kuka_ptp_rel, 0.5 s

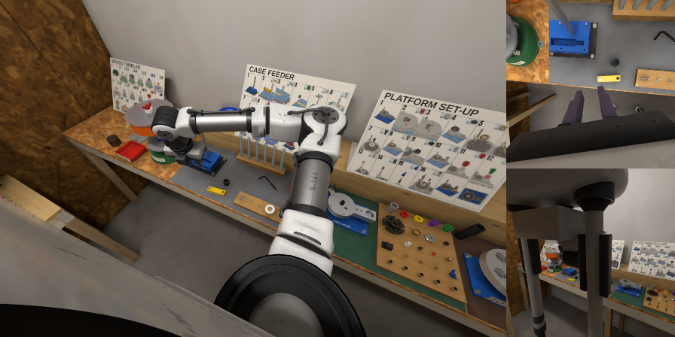R joints 4 98 -91 113 82 -86 97, 568 383 182, 24 9 -97, 24 -97 -3, 27. Torso joints 667. Base. Camera 241 29 673, 60 24 -77, 37 -93 0

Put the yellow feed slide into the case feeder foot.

PTP_REL {A1 0.14, A2 -7.99, A3 -8.88, A4 -4.11, A5 -6.01, A6 3.45, A7 5.57}
GRIP(17.4)
SET_torso({t1 3.2})
